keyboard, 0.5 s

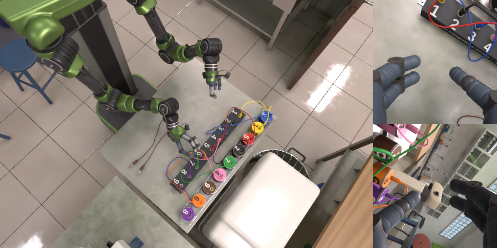R 37 1186 283, 64 8 -76, 47 -82 31, 36, tips 0 -27 145, 12 26 147, -12 26 147. L 154 1186 590, 26 93 -25, -27 -18 -95, 36, tips 0 27 145, 12 -26 147, -12 -26 147. Base. Camera 1369, 1 94 33, 100 -1 0

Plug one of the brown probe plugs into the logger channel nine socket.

R> a72 f17 w8 i10 e24 l33
